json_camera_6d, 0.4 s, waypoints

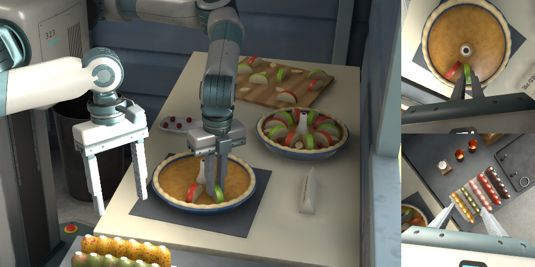R -152 127 1244, 8 92 38, -82 28 -50, 80. L 35 130 1554, -1 86 51, 90 -21 38, 15. Base. Camera 958, 1 -86 -51
{"right": {"position": [-0.152, 0.127, 1.244], "rotation": [0.562, 0.269, -0.783, -0.823, 0.277, -0.496], "gripper": 0.080}, "left": {"position": [0.035, 0.130, 1.554], "rotation": [-0.433, -0.466, 0.771, 0.901, -0.213, 0.378], "gripper": 0.015}, "base": [0.000, 0.000, 0.000]}

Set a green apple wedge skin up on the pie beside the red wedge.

{"right": {"position": [-0.152, 0.127, 1.243], "rotation": [0.562, 0.269, -0.782, -0.823, 0.277, -0.496], "gripper": 0.080}, "left": {"position": [0.035, 0.130, 1.554], "rotation": [-0.433, -0.464, 0.773, 0.901, -0.206, 0.381], "gripper": 0.030}, "base": [0.000, 0.000, 0.000]}
